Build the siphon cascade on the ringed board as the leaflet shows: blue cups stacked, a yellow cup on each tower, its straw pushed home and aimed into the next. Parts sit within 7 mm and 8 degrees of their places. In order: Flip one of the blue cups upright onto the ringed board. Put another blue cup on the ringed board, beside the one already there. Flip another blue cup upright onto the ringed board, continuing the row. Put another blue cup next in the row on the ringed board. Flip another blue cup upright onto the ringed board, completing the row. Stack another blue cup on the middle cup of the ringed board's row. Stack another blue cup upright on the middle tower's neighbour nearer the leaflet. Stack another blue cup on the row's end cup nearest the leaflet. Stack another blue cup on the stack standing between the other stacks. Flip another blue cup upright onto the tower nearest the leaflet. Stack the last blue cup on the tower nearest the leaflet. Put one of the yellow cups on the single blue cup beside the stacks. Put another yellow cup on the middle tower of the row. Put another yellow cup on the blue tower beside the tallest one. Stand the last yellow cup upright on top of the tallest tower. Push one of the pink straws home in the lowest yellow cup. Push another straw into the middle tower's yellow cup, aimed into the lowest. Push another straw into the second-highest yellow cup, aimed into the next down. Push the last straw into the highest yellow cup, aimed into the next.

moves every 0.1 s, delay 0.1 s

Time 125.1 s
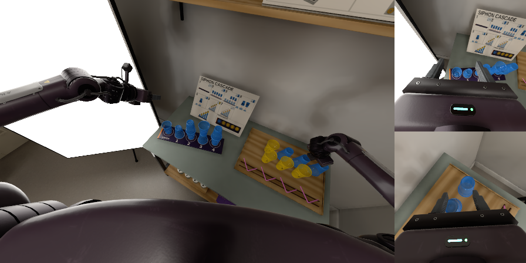C556 R664668316563578503509496400060e620582241 L443605374529567569592500461077e373544270

R510509493502505497500
R502505497
R500500499500500499500
hold
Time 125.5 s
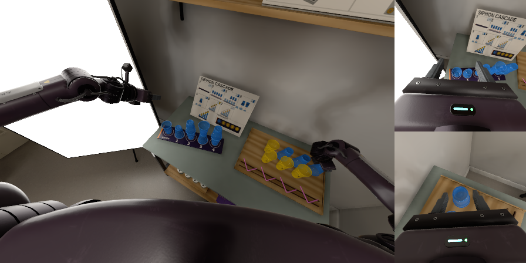C556 R671672312568574498497500400060e618584242 L443605374529567569592500461077e372544270

hold
hold
R498499500
hold
R498499500
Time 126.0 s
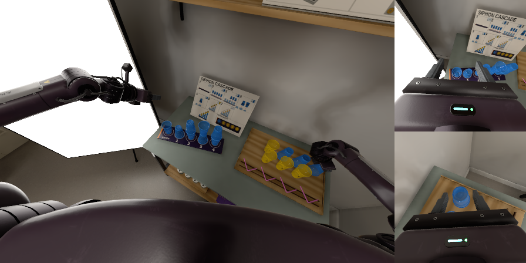C556 R671672312568573498497500400060e618584242 L443605374529567569592500461077e373544270

hold
hold
hold
R501501498
R503504498
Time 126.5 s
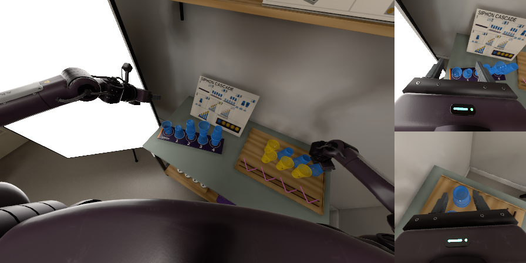C556 R671672312568573498497500400060e618584242 L443605374529567569592500461077e373544270

R504508499
R504510499
R502510498
R500508498
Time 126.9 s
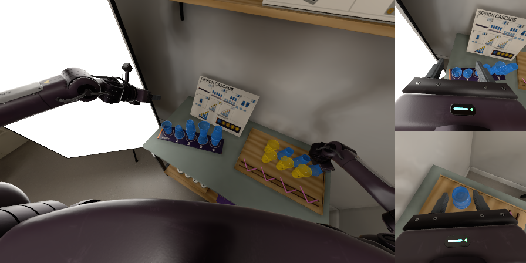C556 R673676312568573498497500400060e617585243 L443605374529567569592500461077e373544270

R499505499
R499502499
hold
hold
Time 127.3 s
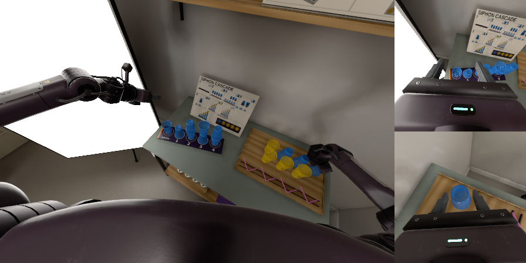C556 R673679312568573498497500400060e616586244 L443605374529567569592500461077e373544270

R499499499500500500488
hold
hold
hold
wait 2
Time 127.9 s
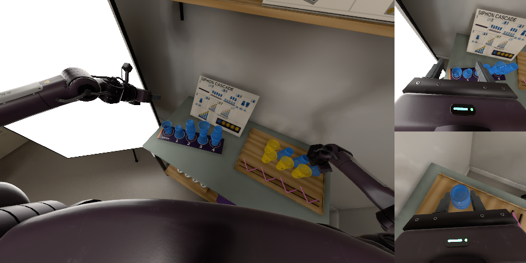C556 R673679312568573498497500400048e616587244 L443605374529567569592500461077e373544270

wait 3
R500500499
R500502499
R499503499
R499504499
R499504499
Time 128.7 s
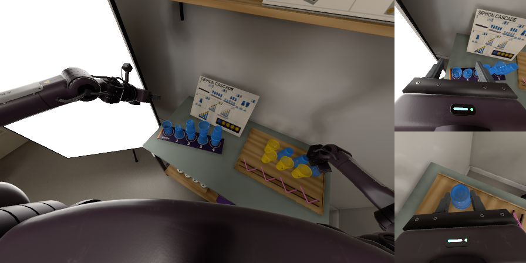C556 R673680312568573498497500400048e616587245 L443605374529567569592500461077e373544270

R499504499
R499502499
R500499499
hold
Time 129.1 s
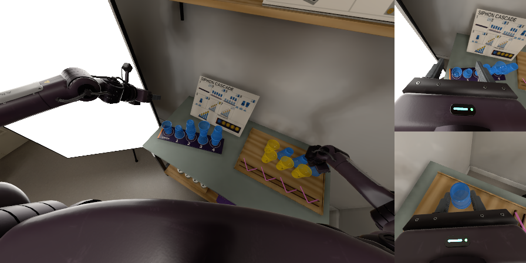C555 R673681312568573498497500400048e616588245 L443605374529567569592500461077e373544270

hold
hold
hold
hold
hold
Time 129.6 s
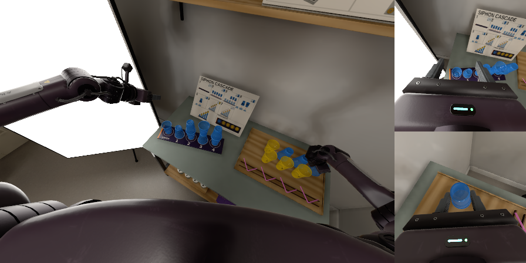C556 R673681312568573498497500400048e615588245 L443605374529567569592500461077e373544270

R499498498
hold
hold
hold
R499496500
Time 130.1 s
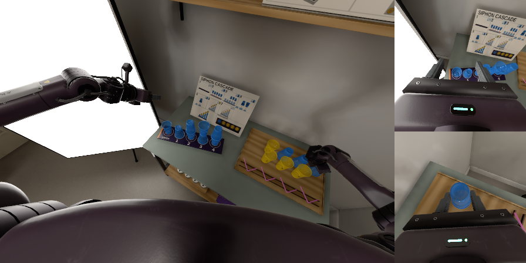C556 R673681312568573498497500400048e616587245 L443605374529567569592500461077e373544270

R500493500
R500485499
R499478500500499501500
R499469510499495503500
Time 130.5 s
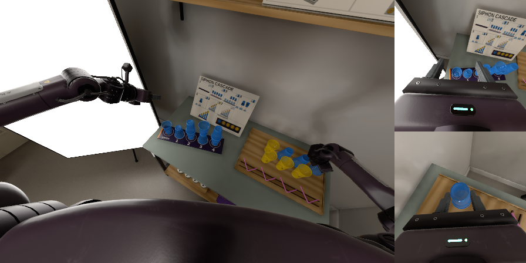C556 R673677312568573498497500400048e617586244 L443605374529567569592500461077e373544270

R498463521497490505500
R496460530496484507500
R491462534496481508500
R478467532496479508500
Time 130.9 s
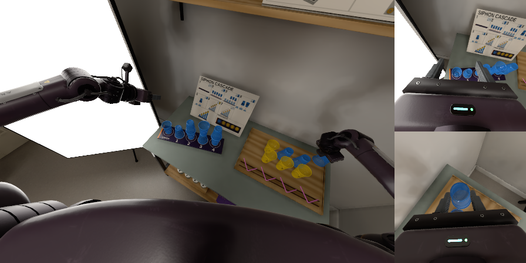C556 R672661322561579507516496401048e620580244 L443605374529567569592500461077e373544270

R464472527496477508500
R456476522497476507500
R451480518498477507500
R449484514499478506500
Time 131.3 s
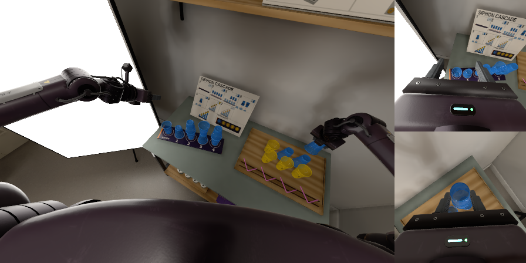C556 R656650334547586521550495413048e622575244 L443605373529567569592500461077e373544270

R447486513500478505500
R447487512500479504500
R446488511500479504500
R445488510501479504500
